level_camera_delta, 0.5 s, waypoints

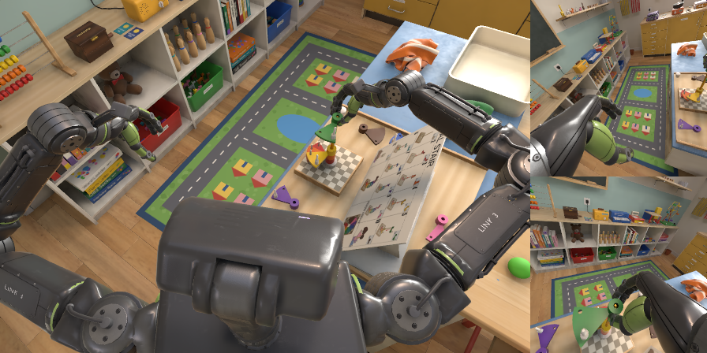R 161 696 639, -39 92 -8, -22 -1 98, 23, tips 15 27 124, 23 64 125, 6 64 125, -10 43 56, -22 42 51. L -284 566 465, 34 94 3, 6 1 -100, 63, tips 15 -8 125, 24 -86 126, 6 -86 125, -10 -40 66, -21 -39 59. Base. Camera 1713, -5 84 54, 100 6 0

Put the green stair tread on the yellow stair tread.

R501564500500500500485t502514497i499492498m501496499r500500500l501499501 L500500500500500500501t500501500i500500500m500500500r500500500l500500500 B500500500
